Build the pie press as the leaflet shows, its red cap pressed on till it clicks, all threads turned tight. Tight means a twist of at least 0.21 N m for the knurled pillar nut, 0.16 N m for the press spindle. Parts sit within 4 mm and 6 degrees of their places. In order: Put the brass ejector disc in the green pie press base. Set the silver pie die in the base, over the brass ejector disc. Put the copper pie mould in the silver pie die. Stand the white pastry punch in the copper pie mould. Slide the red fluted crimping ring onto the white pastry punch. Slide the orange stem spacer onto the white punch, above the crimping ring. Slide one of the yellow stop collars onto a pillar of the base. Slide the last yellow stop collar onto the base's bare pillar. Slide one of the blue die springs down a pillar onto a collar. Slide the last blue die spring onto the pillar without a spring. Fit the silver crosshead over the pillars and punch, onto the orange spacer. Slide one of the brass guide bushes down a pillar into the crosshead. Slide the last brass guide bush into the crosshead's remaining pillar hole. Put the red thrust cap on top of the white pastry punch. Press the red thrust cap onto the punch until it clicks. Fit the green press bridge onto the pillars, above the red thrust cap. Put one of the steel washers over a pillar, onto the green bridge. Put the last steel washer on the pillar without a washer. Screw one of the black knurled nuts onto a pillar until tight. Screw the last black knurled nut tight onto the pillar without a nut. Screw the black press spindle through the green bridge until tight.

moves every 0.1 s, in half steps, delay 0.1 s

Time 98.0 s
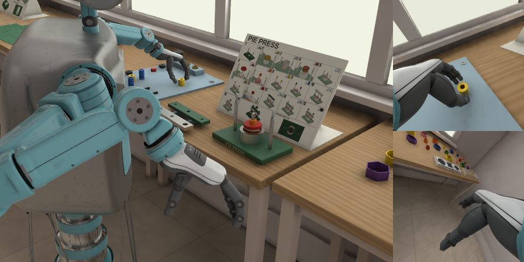C527 R505625415500600500599500485096t515488623i521606624m504606625e417605398 L488672709531590469424503436042t515481624i524425625m506425625e411608658

hold
hold
Lt500495500i500504500m500505500
hold
Lt500495500i500504500m500505500
Lt500496500i500504500m500505500
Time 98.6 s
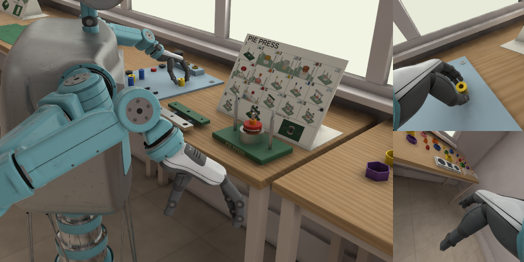C527 R505625415500600500599500485096t515488623i521606624m504606625e417605398 L488672709531590469424503436033t515477624i524429625m506429625e411608658

Lt500497500i500504500m500505500
Lt500497500i500504500m500505500
Lt500496500i500504500m500505500
Li500504500m500505500
Lt500499500i500504500m500503500
